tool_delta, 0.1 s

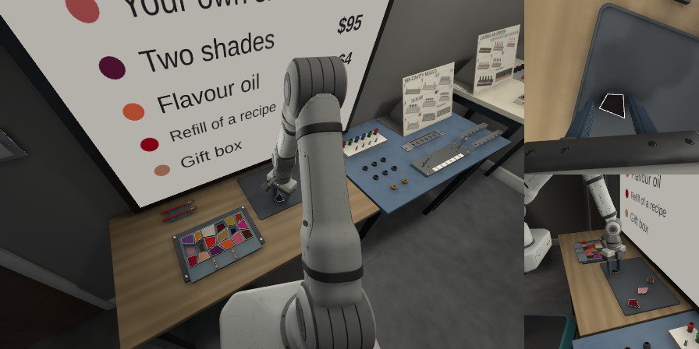R 74 750 547, 0 100 0, -77 0 63, 47. Base. Camera 774, 0 74 67, 100 0 0

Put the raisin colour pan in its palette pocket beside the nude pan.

R500500500500500500500 B500500500
